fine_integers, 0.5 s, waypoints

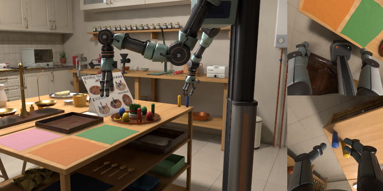R 90 -715 862, 11 -10 -99, 67 74 0, 45, tips 0 -31 146, 12 30 146, -12 30 147. L 511 175 1028, 0 0 -100, 0 -100 0, 126, tips 0 75 145, 12 -74 147, -12 -74 147. Base. Camera 246 1375 1226, 9 -98 -18, -100 -9 0
9034,-71454,86218,10725,27999,-869,4462,0,-3136,14568,1152,3030,14649,-1151,3041,14692,51110,17519,102787,-31408,-6,29,12610,0,7514,14545,1152,-7408,14653,-1151,-7408,14653,0,0,0

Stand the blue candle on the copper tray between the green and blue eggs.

9401,-72181,82011,10730,28011,-860,4156,0,-2991,14568,1152,2884,14649,-1151,2883,14692,51119,17522,102779,-31415,-6,41,12610,0,7515,14543,1152,-7410,14652,-1151,-7410,14652,13,4,0
